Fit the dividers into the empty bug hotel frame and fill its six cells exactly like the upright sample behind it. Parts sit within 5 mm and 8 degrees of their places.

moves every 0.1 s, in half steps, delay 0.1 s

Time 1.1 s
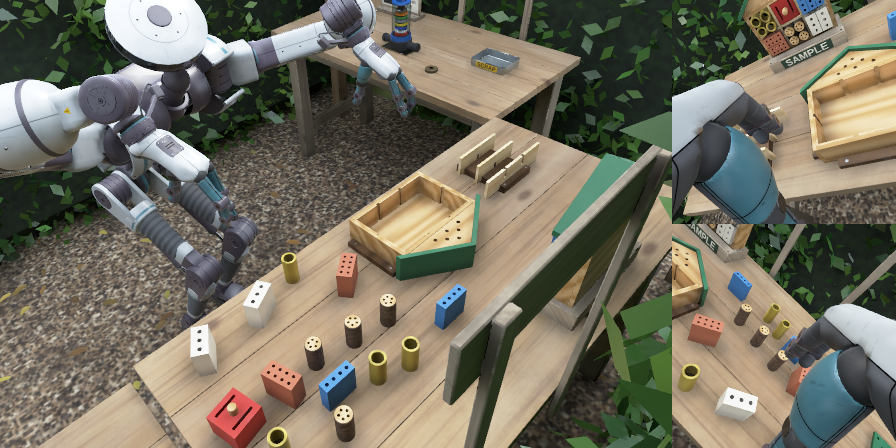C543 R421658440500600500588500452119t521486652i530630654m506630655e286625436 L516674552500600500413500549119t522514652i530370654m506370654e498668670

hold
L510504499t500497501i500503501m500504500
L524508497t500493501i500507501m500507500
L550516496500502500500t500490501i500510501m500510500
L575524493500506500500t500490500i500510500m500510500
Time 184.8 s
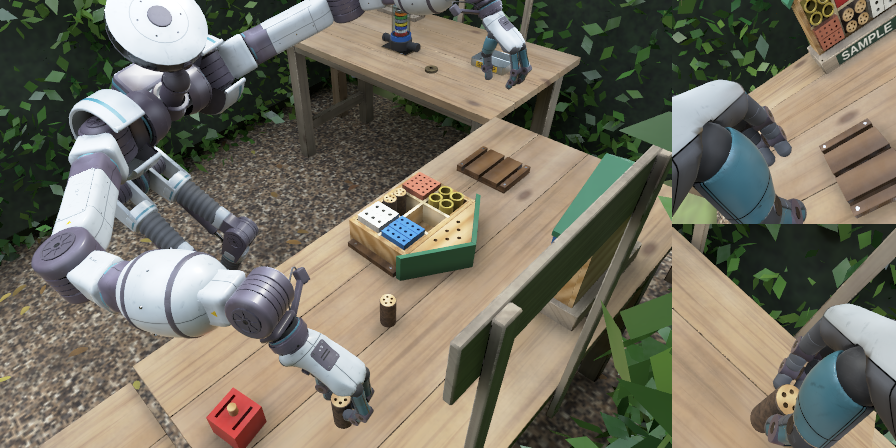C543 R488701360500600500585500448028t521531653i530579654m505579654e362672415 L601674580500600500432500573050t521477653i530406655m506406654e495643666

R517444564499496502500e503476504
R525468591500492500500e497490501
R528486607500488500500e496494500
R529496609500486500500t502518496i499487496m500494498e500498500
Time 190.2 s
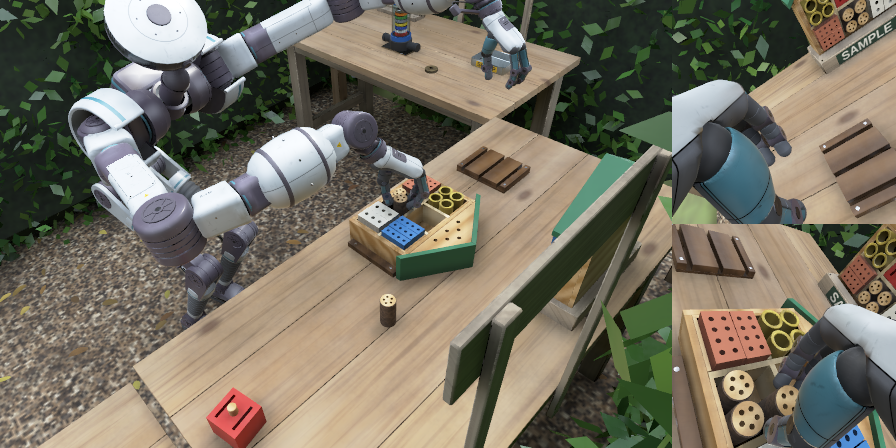C543 R525709497497600501600503497031t521529654i530580654m505580655e405669434 L601674580500600500432500573051t521477653i530406655m506406654e495643666

R500484500t500497500i500503500m500503500
R500474496t500494500i500509500m500510500
R497474480t500493500i500511500m500512500
R493480458t500497500i500507500m500508500
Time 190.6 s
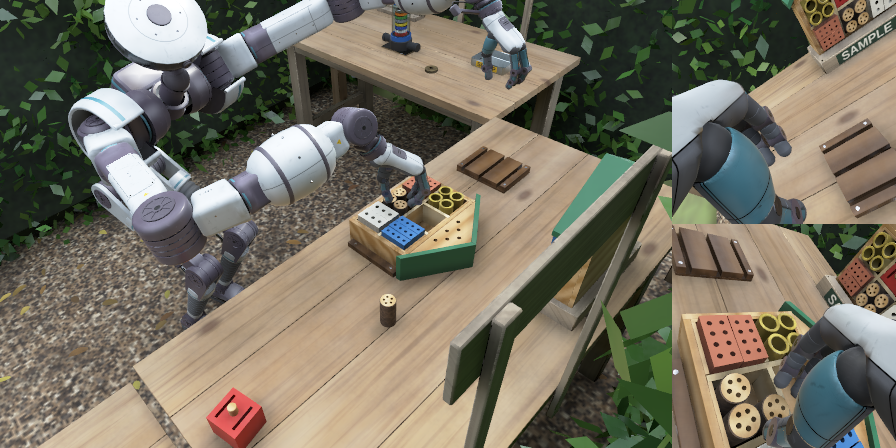C543 R525706497497600501600503497038t521526654i530584654m505584655e405668435 L601674580500600500432500573051t521477653i530406655m506406654e495643666

R488488430t500501500e463498475
R484498409e453502470
R481502396498500499500e445504468
R480502394e448508470
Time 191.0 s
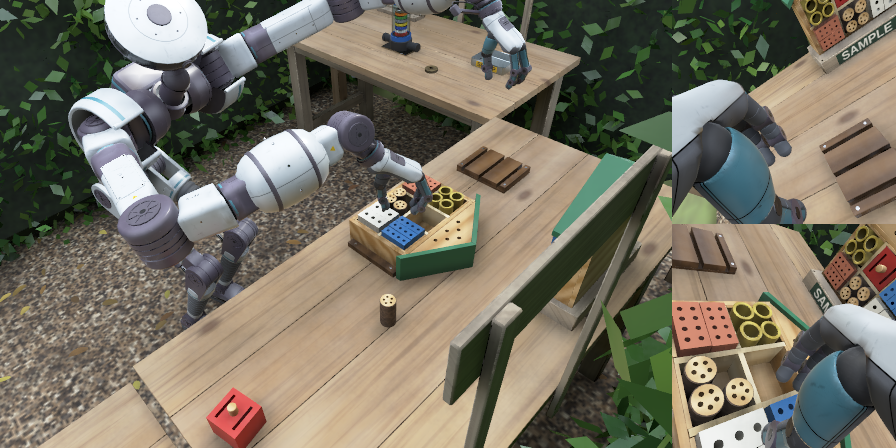C543 R523703483497600501600503497047t522524654i530591655m505592655e398667430 L601674580500600500432500573051t521477653i530406655m506406654e495643666

R480502394499498497500e452510471
R481504396e453512474
R482500395e457508479
R481502396m501500500e458508481
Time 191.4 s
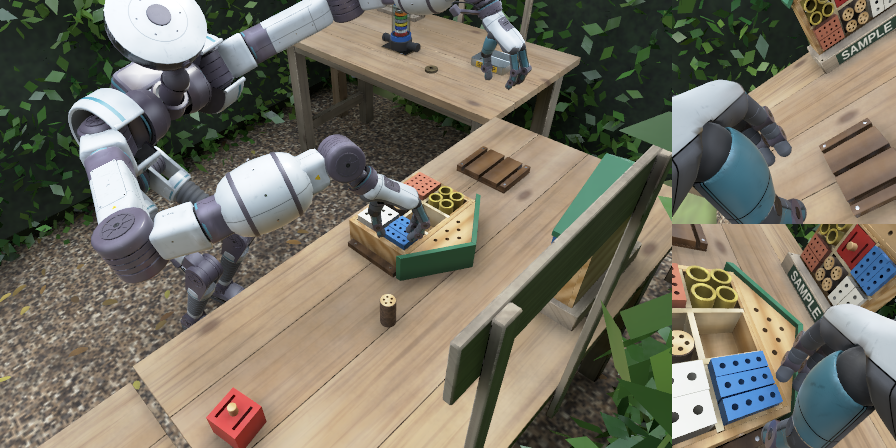C543 R519704461499600501600501498047t522524654i530591655m505592655e387670424 L601674580500600500432500573051t521477653i530406655m506406654e495643666

R481504396498500499500e461510483
R483506397498498499500e466510486
R483512402e470512488
R485514410499500497500e476510489
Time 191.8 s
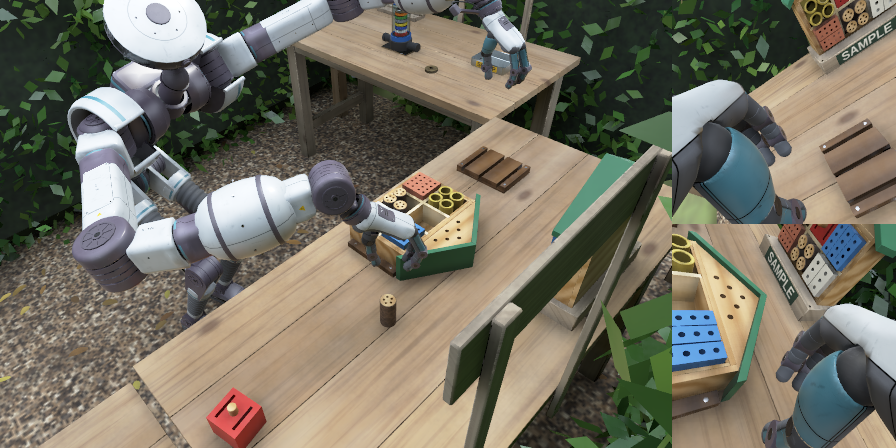C543 R515704439499600500600501499047t522524654i530591655m506592655e379672421 L600674580500600500432500573051t521477653i530406655m506406654e495642666

R488512434
R492508457
R495504479
hold
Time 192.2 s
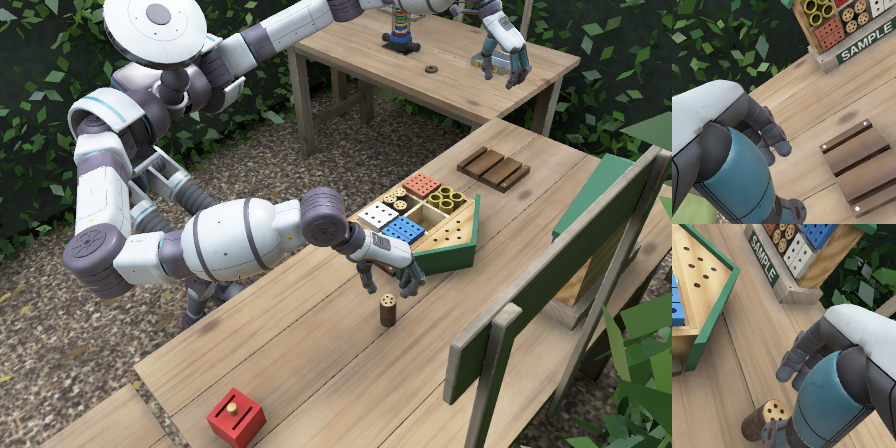C543 R512707424501600500600499499047t522524654i530591655m506592655e374674419 L601674580500600500432500573051t521477653i530406655m506406654e495642666

hold
hold
R499520502
R499538502
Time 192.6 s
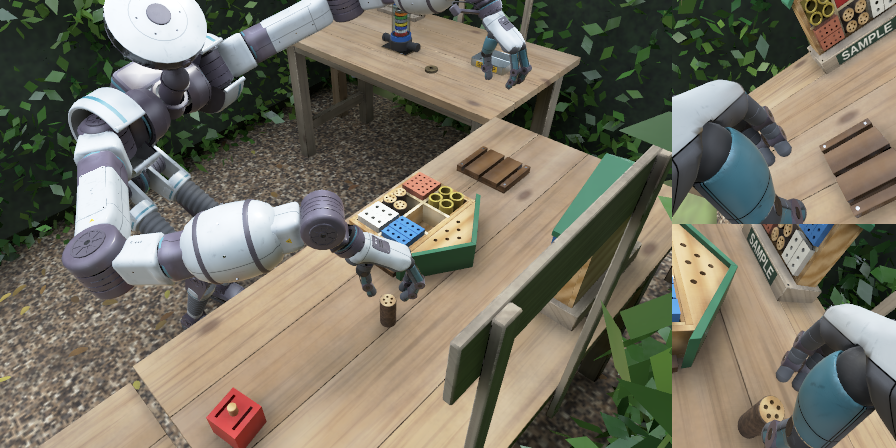C543 R512707423501600500600499499047t522524654i530591655m506592655e374674419 L601674580500600500432500573051t521477653i530406655m506406654e495642666

R500548500
R503542499t500503500i500499500m500498500
R500530500t500506500i500495500m500494500
R499512502t500506500
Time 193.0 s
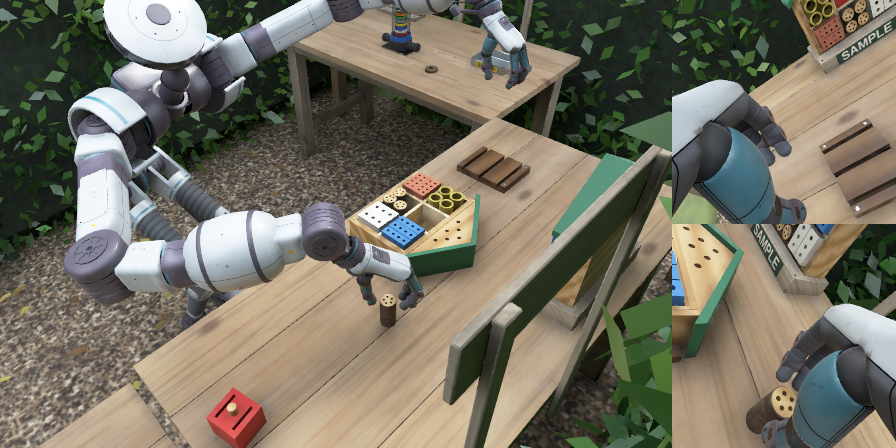C543 R512716423500600500600500499044t522526654i530590655m506591655e373679419 L601674580500600500432500573051t521477653i530406655m506406654e495642666

Rt500506500i500495500m500494500e498490499
R500500500t500505500i500495500m500494500
Rt500505500i500495500m500494500
R500502500t500500499i500495500m500499499
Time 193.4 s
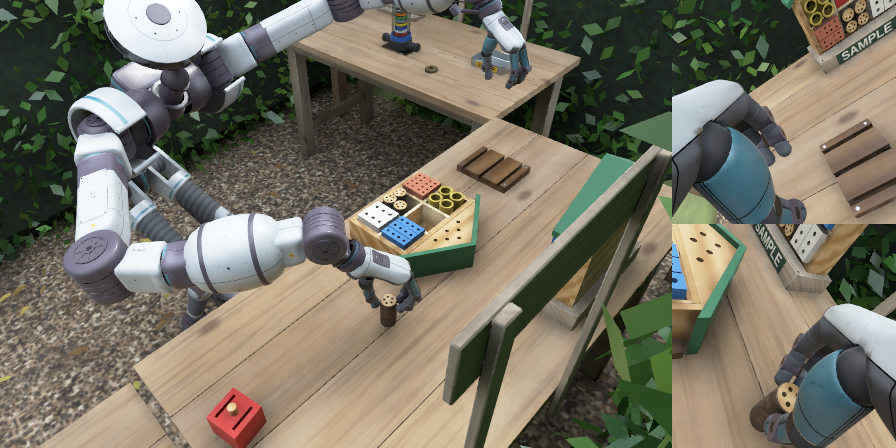C543 R512717423501600500600499499032t522532654i530584655m506584655e373677418 L601674580500600500432500573051t521477653i530406655m506406654e495642666

Rt500505499i500498500m500498499
Rt501514496i499494498m500495498
Rt502522494i499489496m500492497
R501498498t501517495i499491497m500494498
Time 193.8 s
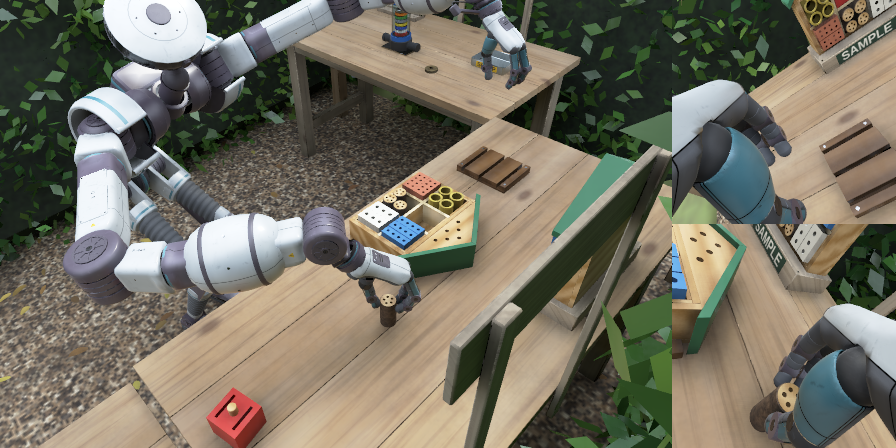C543 R512717423501600500600499499028t522534653i530582654m506582654e373678418 L601674580500600500432500573051t521477653i530406655m506406654e495642666

R501484498t501516496
R500466500
R500440500
R501420503499500502500
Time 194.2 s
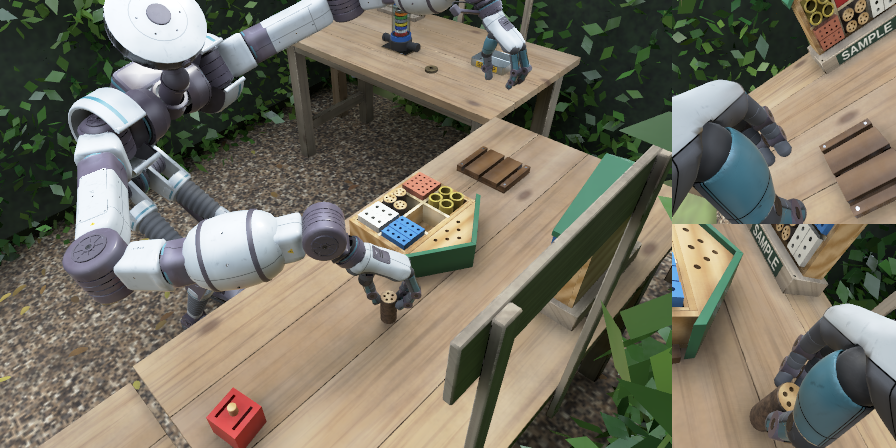C543 R512710423501600500600499499027t522534653i529582654m506582654e374675419 L601674580500600500432500573051t521477653i530406655m506406654e495642666

R503410511
R506416522e516460509
R511438547500504500500e516464509
R517458573500508500500e524474511
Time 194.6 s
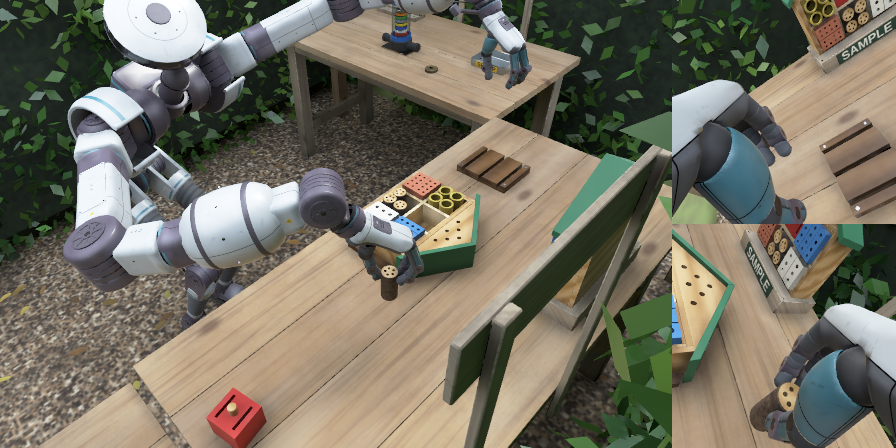C543 R513695426500600500600500499027t522534653i529582654m506582654e376669420 L601674580500600500432500573051t521477653i530406655m506406654e495642666

R523480595500510500500e529480514
R527492601500510500500t501518495i500489497m500493498e534480516
R527496606500510500500t501520495i500487497m500492498
R525502605500510500500t501523493i500486496m501491497
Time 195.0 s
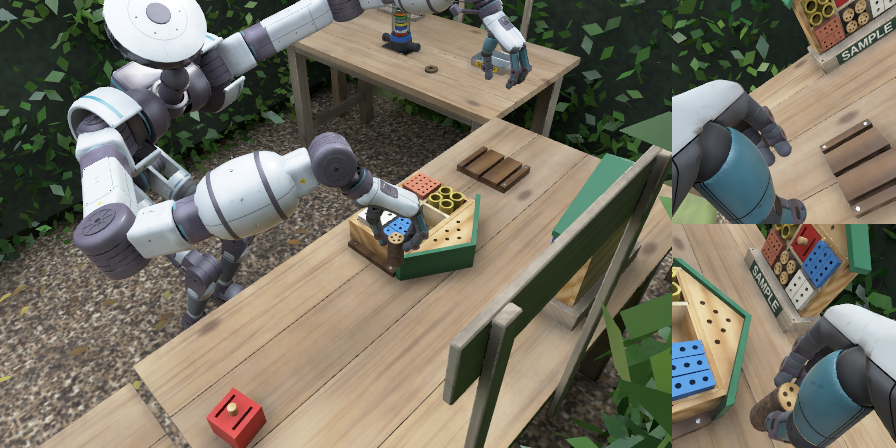C543 R518691446500600500600500491027t522535653i530582654m505582654e382664423 L601674580500600500432500573051t521477653i530406655m506406654e495642666

R525500605500510500500
R526500603500512500500e548480529
R525498605500512500500
R525496605500510500500
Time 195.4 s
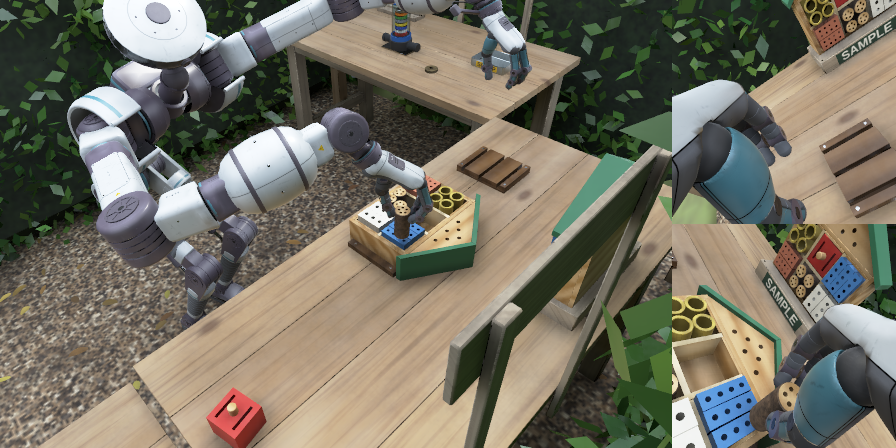C543 R523691468500600499599500483027t521535653i530581654m506582655e392662428 L601674580500600500432500573051t521477653i530406655m506406654e495642666

R525502605500510500500e559488539
R526500603500510500500e560480544
R524504598500510500500e556484544
R522502589500508500500e553486545
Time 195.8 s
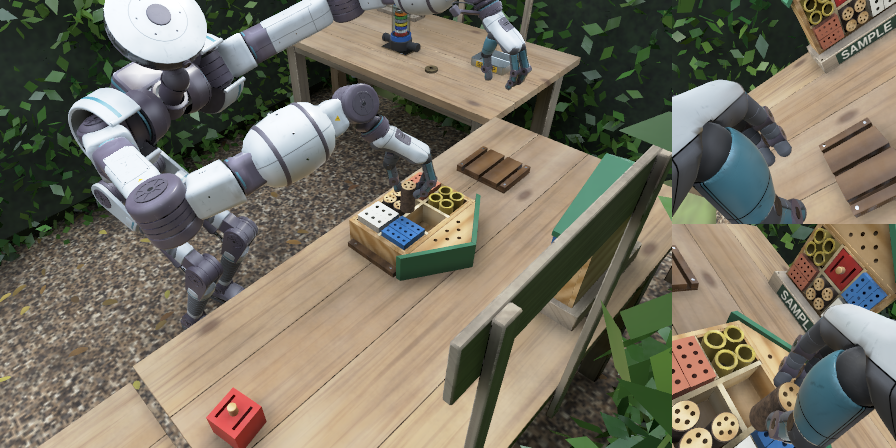C543 R529691490499600499597500475027t521535653i530581654m506582655e405658436 L601675580500600500432500573051t521477653i530406655m506406654e495643666

R514508567e537498532
R510506544501502498500t502519495i499488497m500492498e523502520
R506506519t502521494i499487496m500492497e510502507
Rt501515496i499491497m500494497
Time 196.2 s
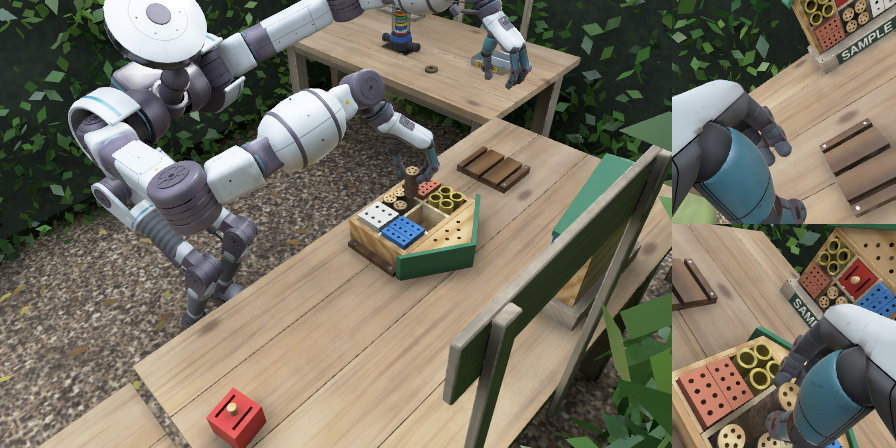C543 R532693503500600499596500472027t521535653i530582654m506582655e414657443 L601674580500600500432500573051t521477653i530406655m506406654e495642666

hold
Rm501494498
hold
hold
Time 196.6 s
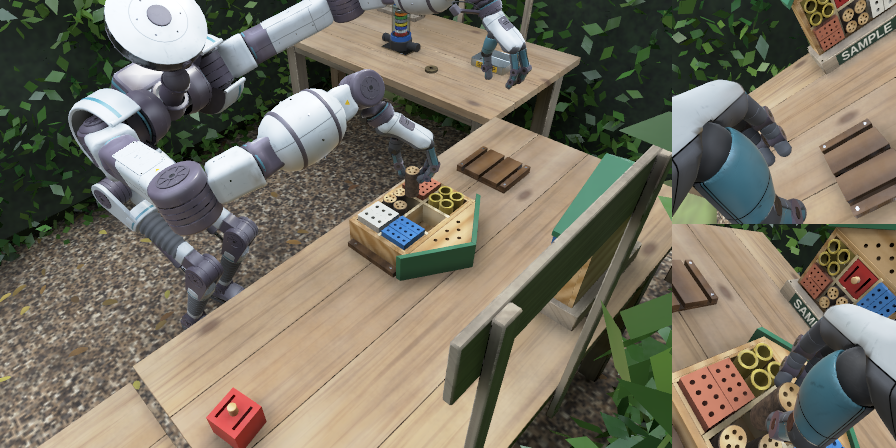C543 R532692503500600500596500472027t521535653i530582654m506582654e414657443 L601674580500600500432500573051t521477653i530406655m506406654e495643666

R501508503
R500516504499502502500
R500522504
R499522502
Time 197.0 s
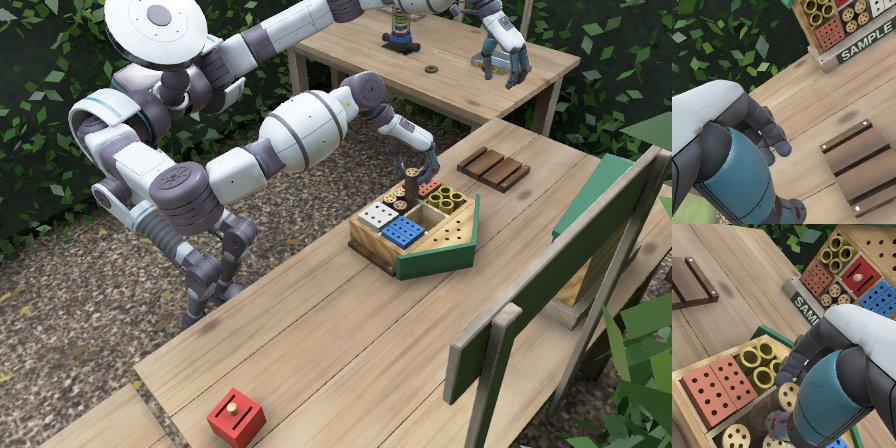C543 R532695504499600499596501471027t521535653i530582654m506582654e414658444 L601674580500600500432500573051t521477653i530406655m506406654e495643666

R498522499
R494520499
R496522500
R497526501
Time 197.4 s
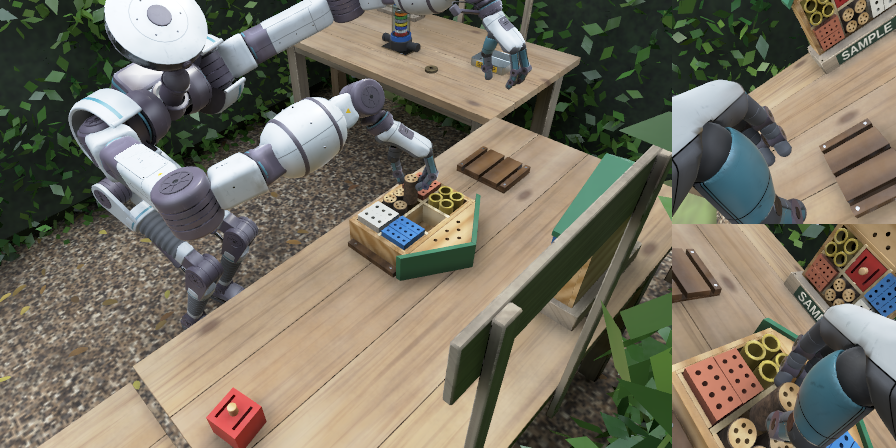C543 R531699504499600499596501471027t521535653i530582654m506582654e414660443 L601674580500600500432500573051t521477653i530406655m506406654e495643666

R500532500e496512495
R501534498e496512495
R501524498e497510496
R500516500e502506501
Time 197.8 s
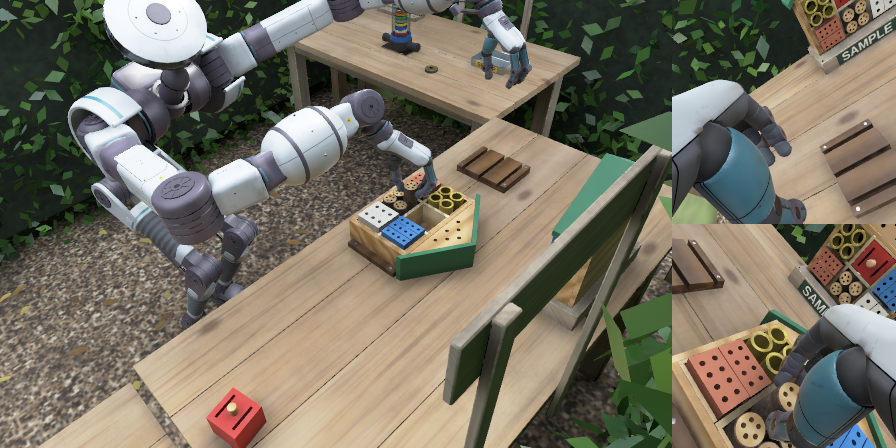C543 R531706504499600499596501471027t521535653i530582654m506582654e414662442 L601674580500600500432500573051t521477653i530406655m506406654e495642666

R502510501
R501510503
hold
R500502500
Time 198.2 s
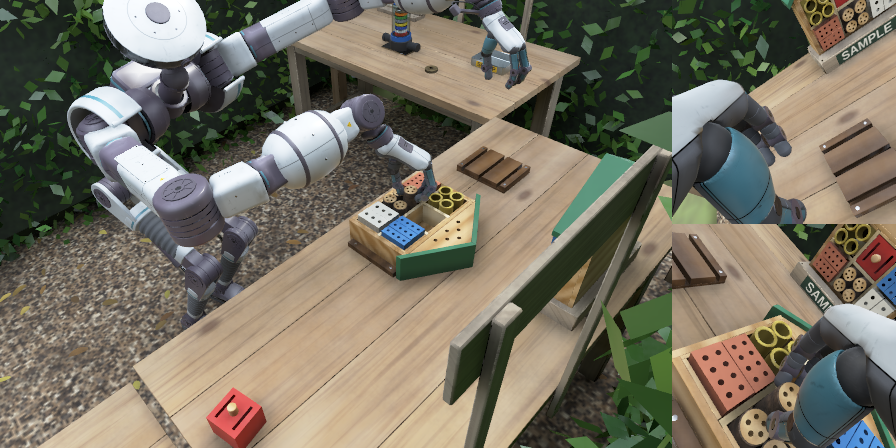C543 R531709504499600499596501471027t521535653i530582654m506582654e414664442 L601674580500600500432500573051t521477653i530406655m506406654e495642666

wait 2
R500498500t501511497i500493498m500495498
Rt500504499i500497499m500498499
R500498500t500499500i500501500m500501500
hold
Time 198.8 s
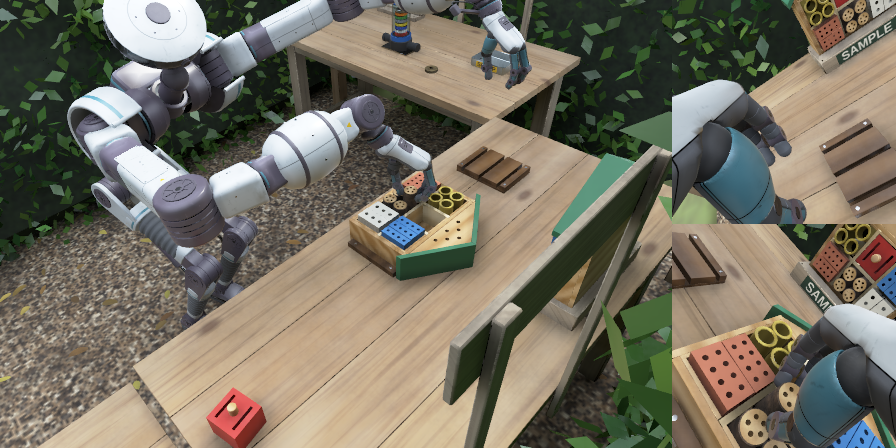C543 R532708504499600499596501471028t521534653i530582654m505582654e414664442 L601674580500600500432500573051t521477653i530406655m506406654e495642666

R500498500i500501500m500501500
R500496500m500499500
R499484497i500499501
R497474494t500503500i500499500
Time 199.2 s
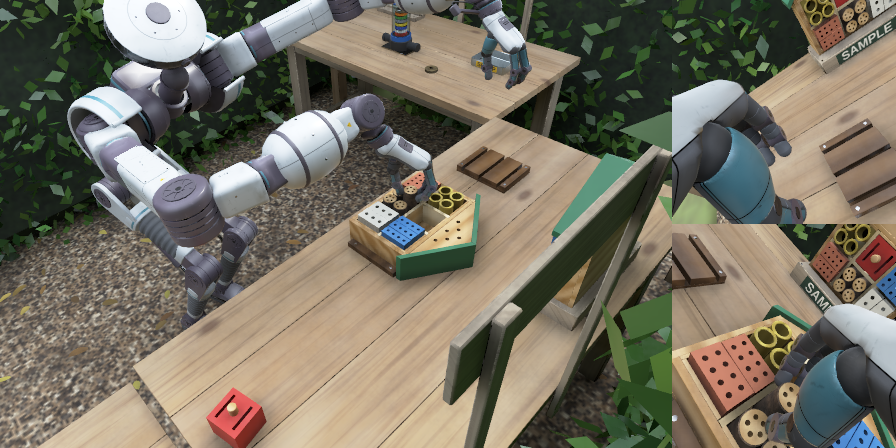C543 R531708504499600499596501471031t521533653i530584654m505584655e414664442 L601674580500600500432500573051t521477653i530406655m506406654e495642666

R484476475t500506499i500497499
R469484453i500498499
R452492429t500504499m500498499e436500449
R440500410500500500500t500502500i499496500e419504440
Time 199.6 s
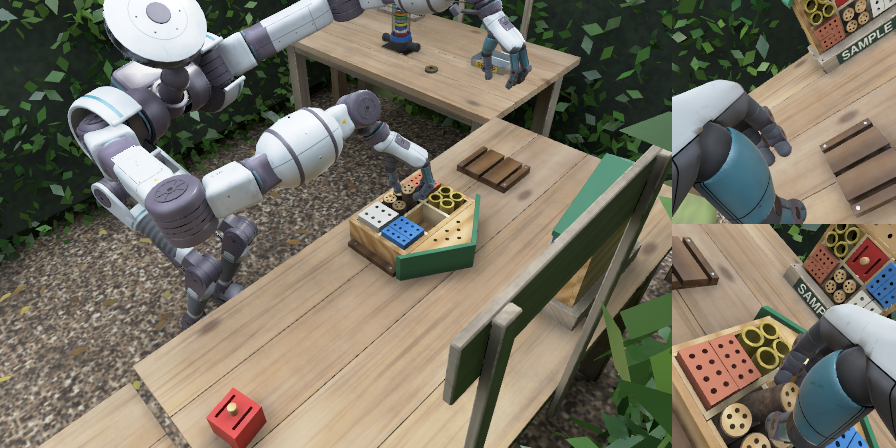C543 R528703499500600499596500471030t522535653i531586655m505583655e410663439 L601674580500600500432500573051t521477653i530406655m506406654e495642666

R433504402i499494499e413508441
R435498403t500504499i500494499e411504447
R435500406t500502499i500498499e412508452
R437504406t500496501i500501501m500501501e414510458
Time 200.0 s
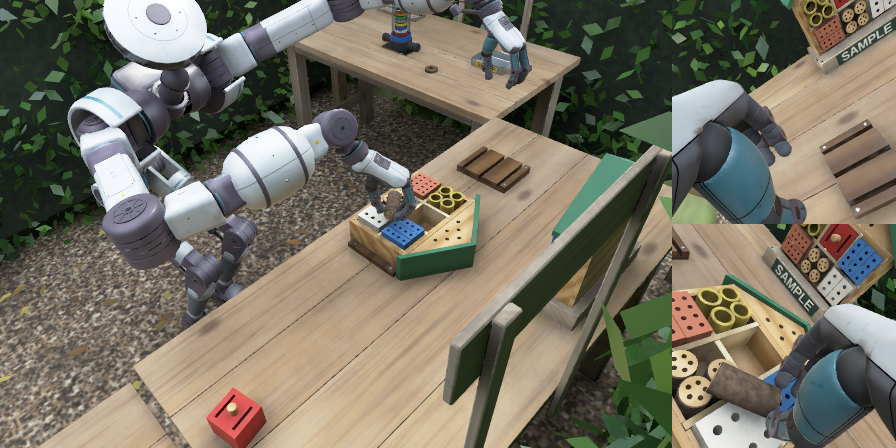C543 R515703479500600499596499471025t522536653i530582654m505582654e392664427 L601674579500600500432500573051t521477653i530406655m506406654e495642666

R440504406501502503500i500502501e414510462
R438500405e415510467
R436500404500502500500t500499500e413510471
R436500404e411508474
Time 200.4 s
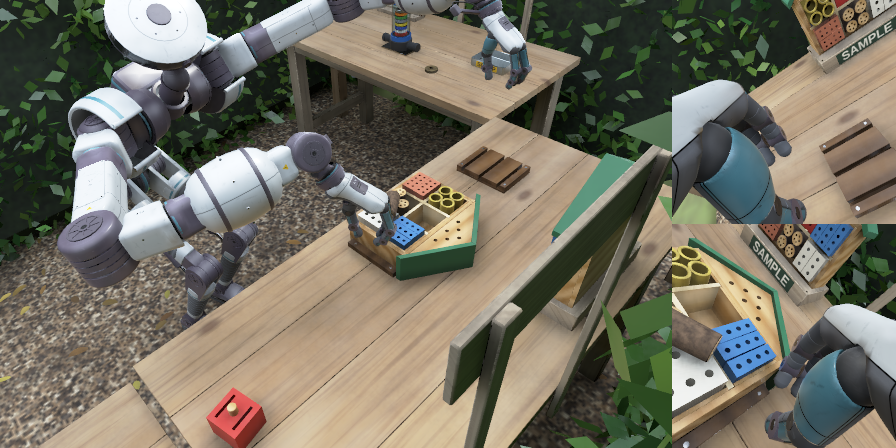C543 R500703457500600500596500471030t522533654i530583655m505583655e368667417 L601674580500600500432500573051t521477653i530406655m506406654e495642666

R437500406e411506479
R438500405e414510483
R438500405e416510486
R435504406501502503500e423510490
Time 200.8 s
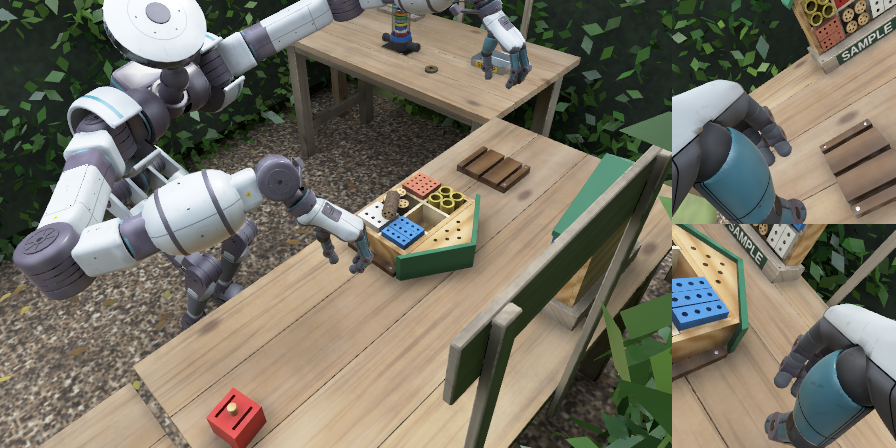C543 R488703439501600499596499470030t522533653i530583655m505583655e353668414 L601674580501600500432501573051t521477653i530406655m506406654e495642666

R438500405e426504494
R438500405e427504497
R438500405
R435502406500502500500
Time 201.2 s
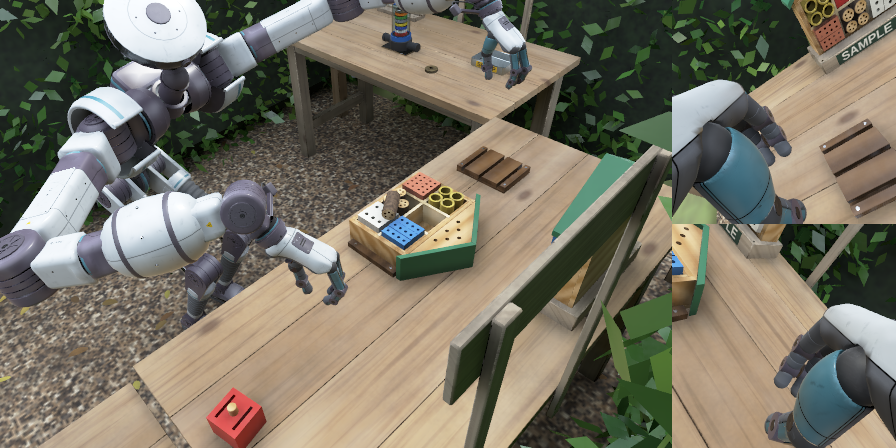C543 R474704419500600500595500470030t522533653i530583655m505583655e337669413 L601674580500600500432500573051t521477653i530406655m506406654e495642666

R435502406
R438500405
R437500406e450500504
R437500406e451498505
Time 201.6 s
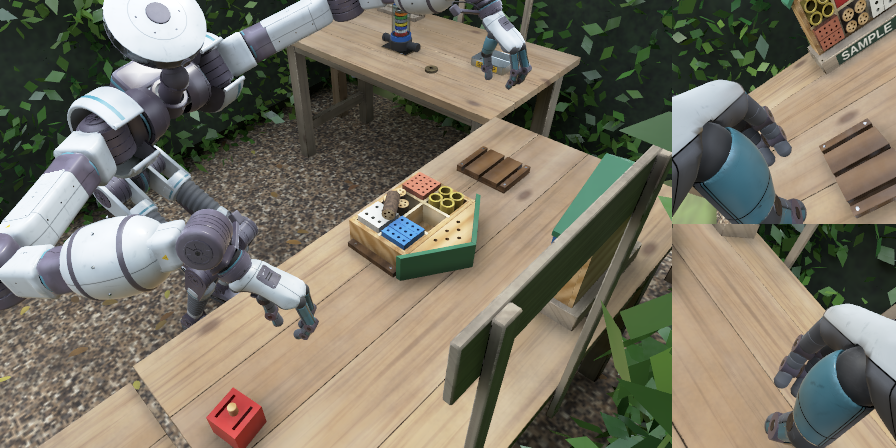C543 R460704399500600500595500469030t522533653i530583655m505583655e323672413 L601674580500600500432500573051t521477653i530406655m506406654e495642666

R437500406e456500506
R437504406500502500500
R441506408
R445508417
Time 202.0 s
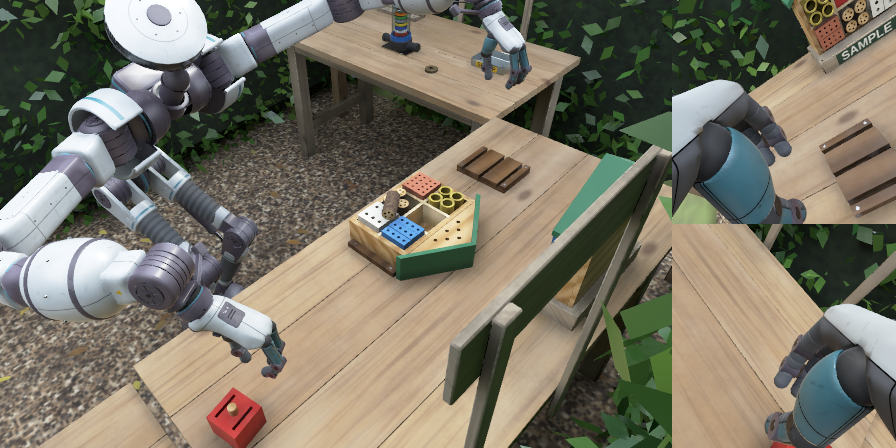C543 R447704379501600500595500469030t522533653i530583655m505583655e314672415 L601674580500600500432500573051t521477653i530406655m506406654e495643666

R457508438
R473508458
R488504480
R497502494
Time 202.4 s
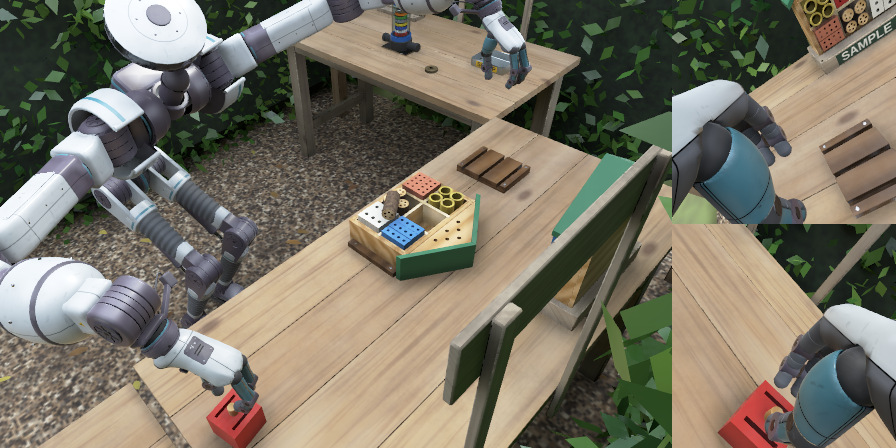C543 R437706365501600501595499468030t522533653i530583655m505583655e310673415 L600674580500600500432500573051t521477653i530406655m506406654e495643666

hold
hold
R500516500
R500532500
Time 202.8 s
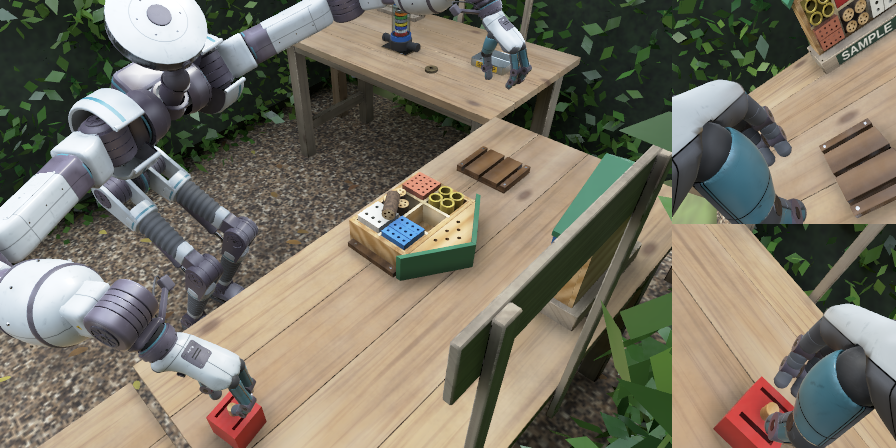C543 R437706364501600500595499468030t522533653i530583655m505583655e310673415 L601674580500600500432500573051t521477653i530406655m506406654e495643666

R500540500
R500536500t500502500i500498500m500498500
R500524500t500506500i500495500m500494500
R500512500i500495500
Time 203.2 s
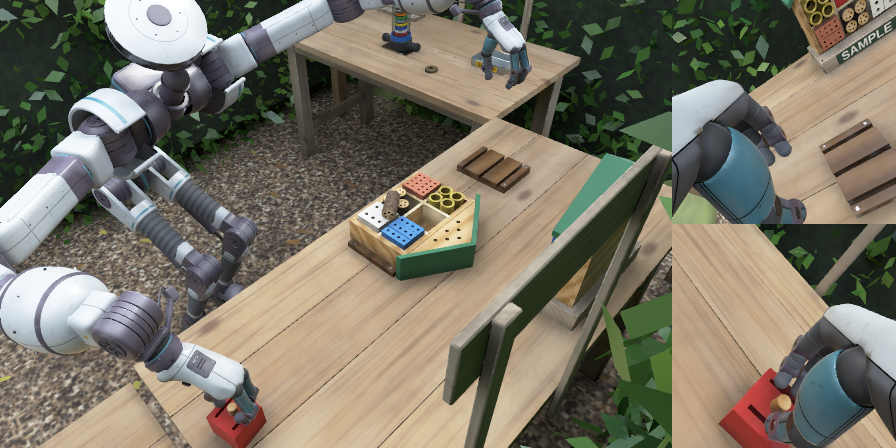C543 R437714364500600500595500468025t522535653i530581655m505581655e309675416 L601674580500600500432500573051t521477653i530406655m506406654e495643666

Rt500505500i500494500m500494500e500492500
Rt500505500i500494500m500494500
Rt500505500i500494500m500494500
R499504502t500505500i500494500m500494500
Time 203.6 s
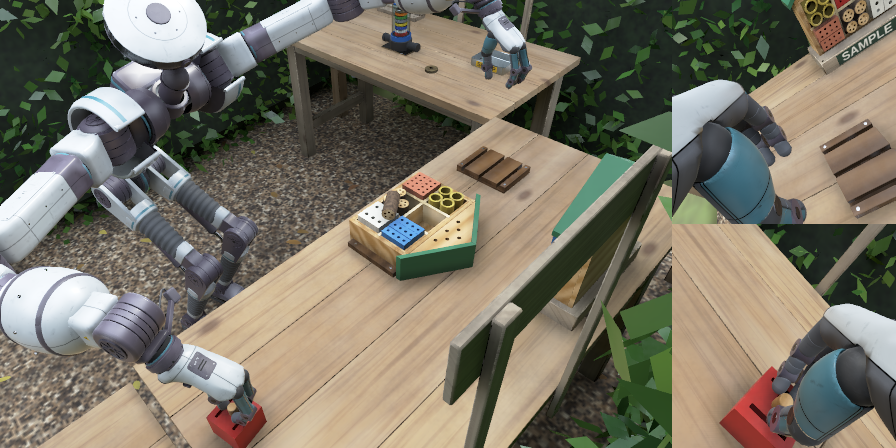C543 R437714364501600500595500468013t522541654i530574655m505574655e309674416 L601674580500600500432500573051t521477653i530406655m506406654e495642666

R500502500t500499500i500499500m500494500
R500502500499500502500t500504499i500497499m500498499
Rt500510497i500493498m501497498
Rt501514496i500492497
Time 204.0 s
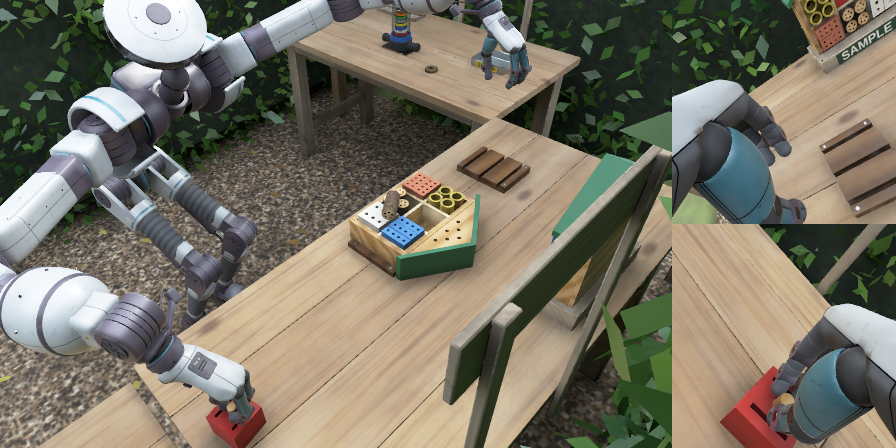C543 R437715365500600500595500468009t522542654i530571655m505570655e309674416 L601674580500600500432500573051t521477653i530406655m506406654e495642666

Rm501497498
R500498500t501513496i499492497m500495498
R500484500
R500464500
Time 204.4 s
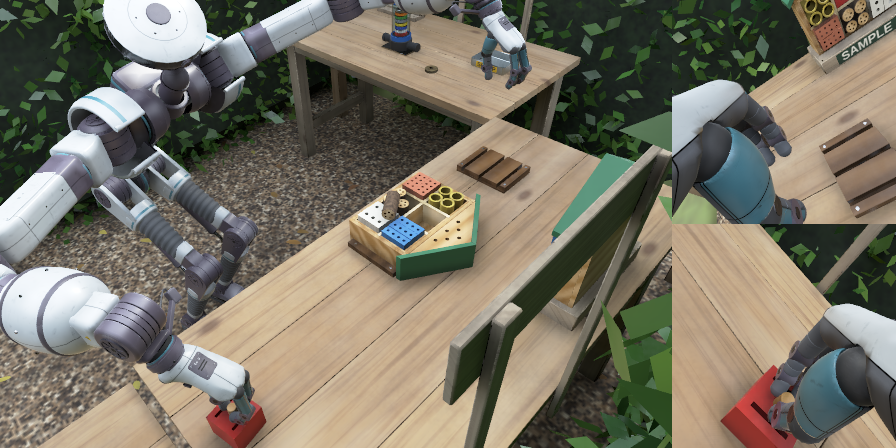C543 R437715364500600500595500468007t522543653i530571655m506570655e309674416 L601674580500600500432500573051t521477653i530406655m506406654e495642666

R500432500t501514496i499491497
R502408501
R509404509t501516495i500490496m501494497
R518414521t501517495i500488496
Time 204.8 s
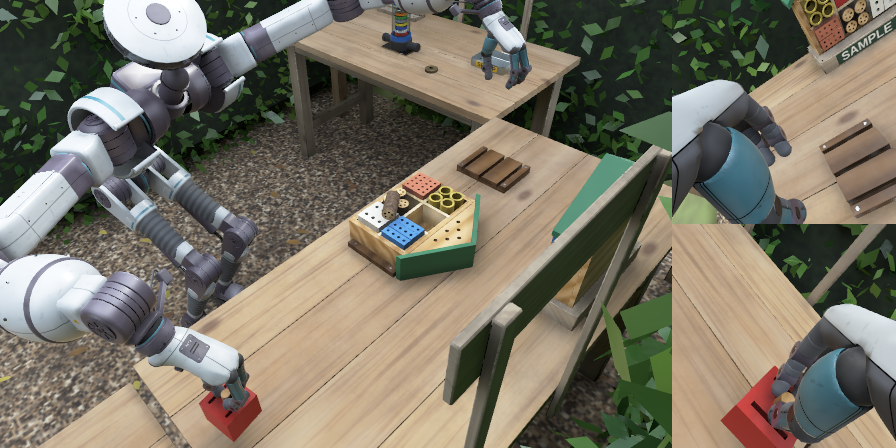C543 R437699365500600500595500468007t522543653i530571655m505570655e311672415 L601674580500600500432500573051t521477653i530406655m506406654e495642666

R536436542500494500500e530480496
R553460565500486500500i499489496e537484495
R567482582500478500500e542486493
R569496586502474501500
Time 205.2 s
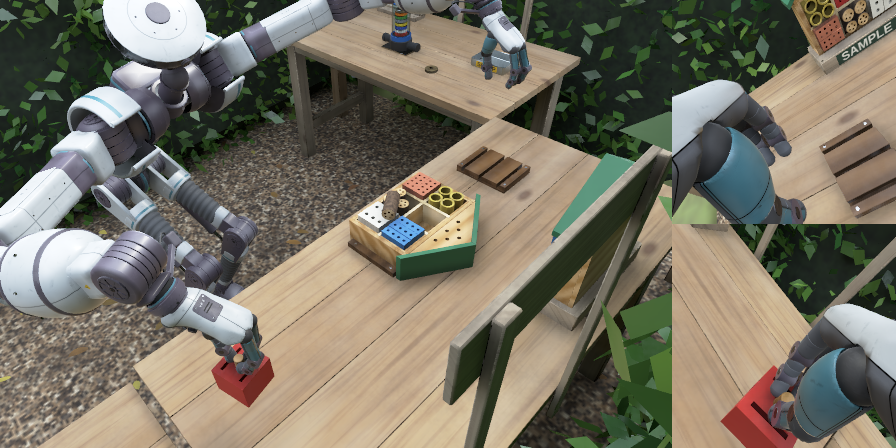C543 R446688375500600500597500475007t522544653i530570655m506570655e317669414 L600674580500600500432500573051t521477653i530406655m506406654e495642666

R571498587502470501500
R571498587500470500500
R571500587500470500500
R571500587501470498500e564494499
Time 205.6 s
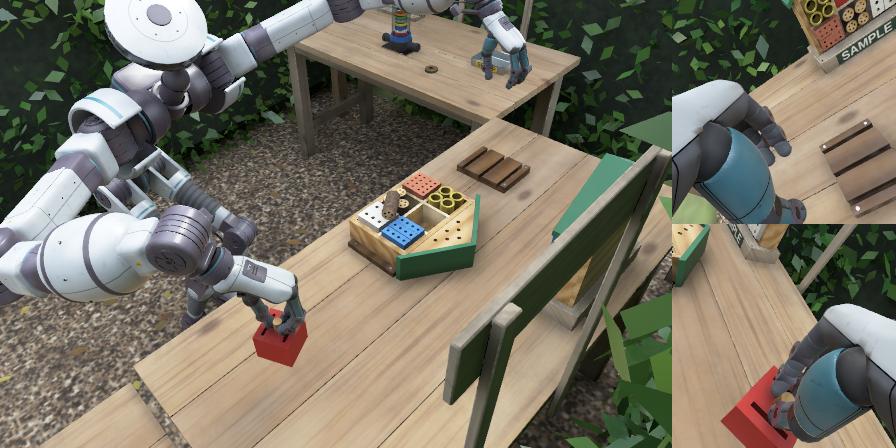C543 R461688394499600499600500496007t522544653i530570655m506570655e328668413 L601674580500600500432500573051t521477653i530406655m506406654e495643666

R571500587501468498500e565490501
R571498587500468500500e566494504
R570500588500470500500e577498505
R570502588502470501500e578502508
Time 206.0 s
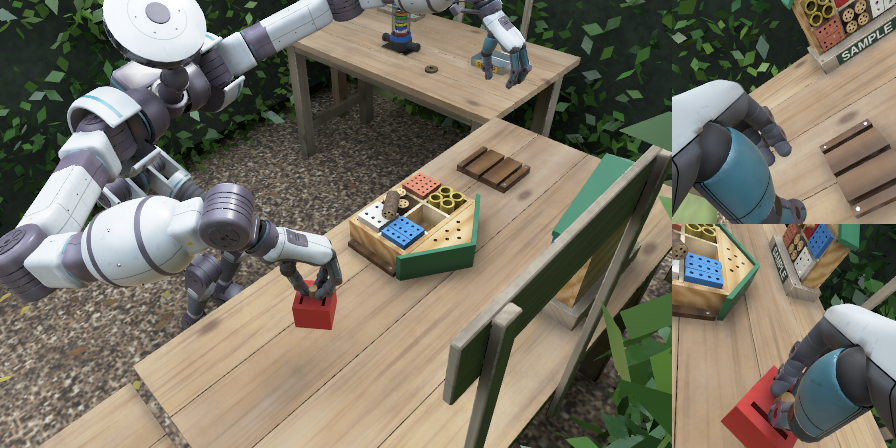C543 R478687415500600499598500522007t522544653i530570655m506570655e347667413 L600674580500600500432500573051t521477653i530406655m506406654e495642666

R571500587503470499500e580496512
R571498587501470498500
R569498586501470498500
R569502587500470500500
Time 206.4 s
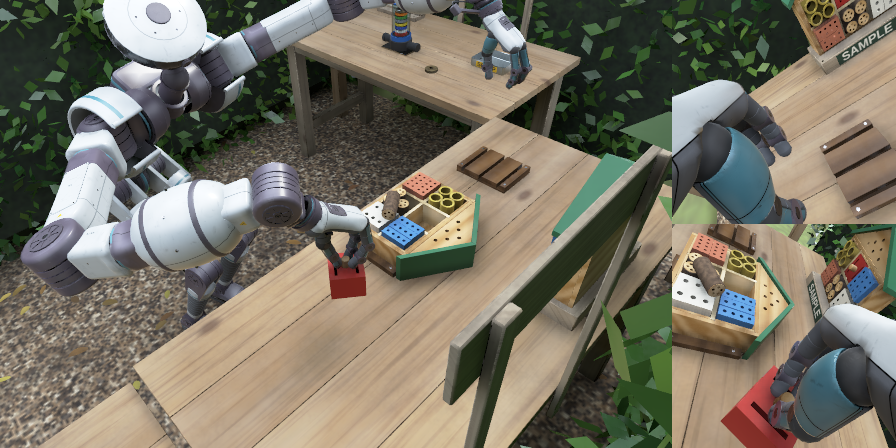C543 R492687431500600500591500541007t522544653i530570655m506570655e360666415 L601674580500600500432500573051t521477653i530406655m506406654e495642666

R571500587500470500500e589494528
R572500589500470500500e589492533
R571498587501470498500e595496538
R569498587501468498500e597500544
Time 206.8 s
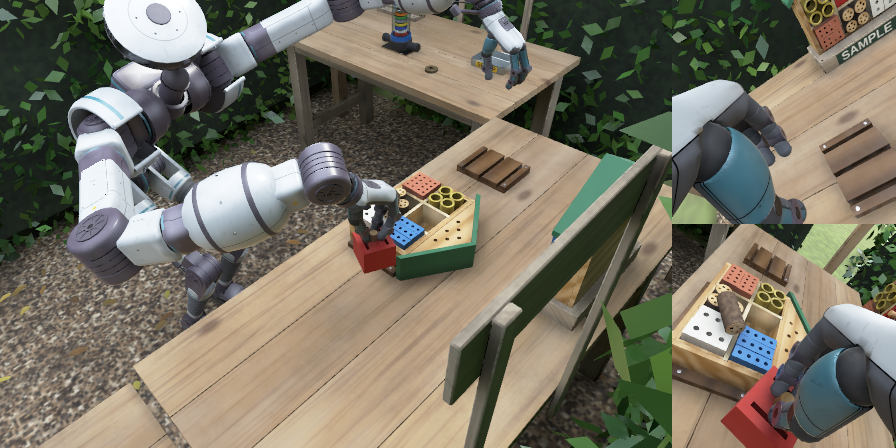C543 R507688449500600500580500560007t522544653i530570655m506570655e379666421 L601675580500600500432500573051t521477653i530406655m506406654e495642666

R569498587500470500500e591496550
R569502586498470499500e595498556
R571498587500470500500e593496564
R571502587500472500500e596498571
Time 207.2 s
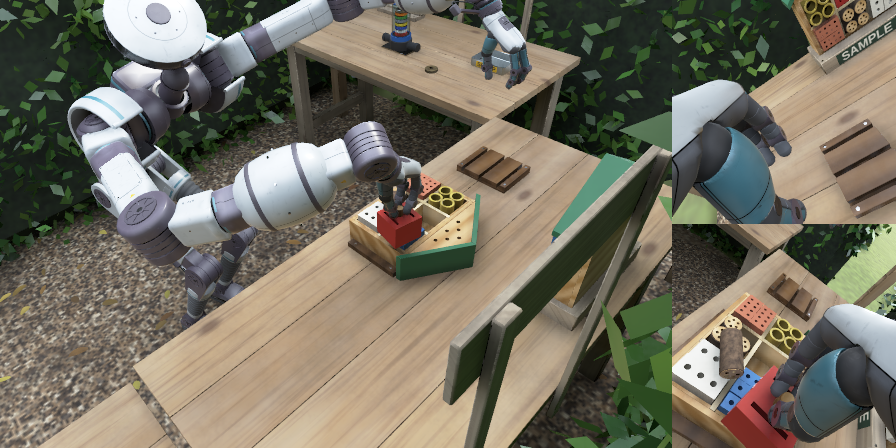C543 R522687467500600500564500577007t522544653i530570655m506570655e400665432 L601674580500600500432500573051t521477653i530406655m506406654e495642666

R568504585500478500500e581494569
R561506576499484497500
R545504556499492497500
R527506538
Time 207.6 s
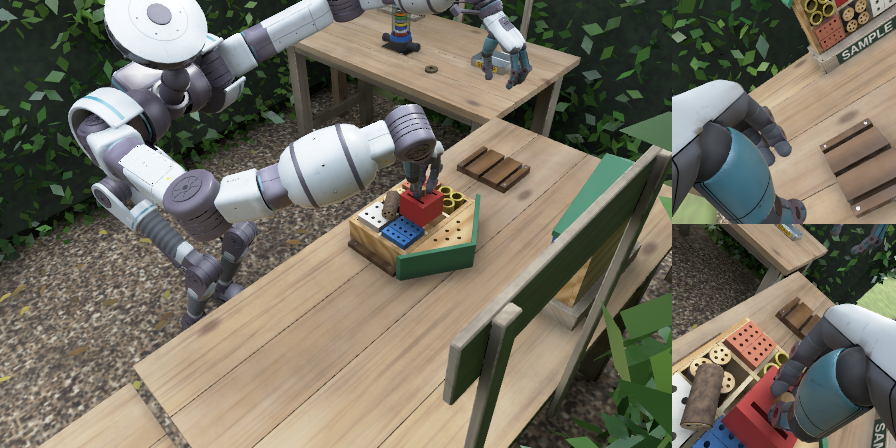C543 R537689486500600500551500586007t522544653i530570655m506570655e421665449 L601674580500600500432500573051t521477653i530406655m506406654e495642666

R514504517
hold
hold
hold
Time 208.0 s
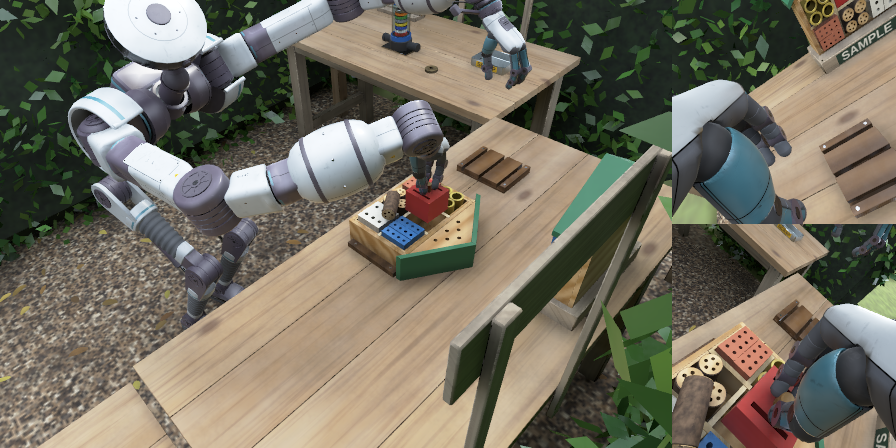C543 R539689488501600500551500586007t522544653i530570655m506570655e422665450 L601674580500600500432500573051t521477653i530406655m506406654e495642666

R500510500502494501500t502517494
R503522499504492502500
R503528499504494502500
R501526498
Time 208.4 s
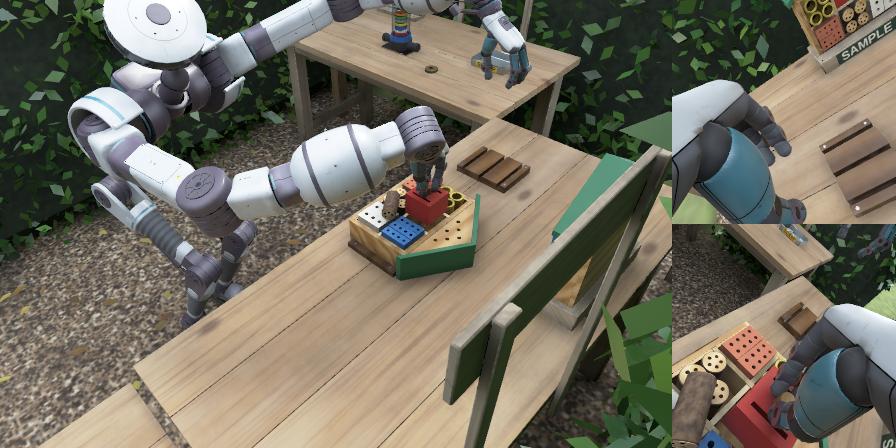C543 R539693488500600501548499588006t522544653i530570655m506570655e423667451 L601674580500600500432500573051t521477653i530406655m506406654e495642666

R498522499
R497522501e500504496
R499520502
R500516500
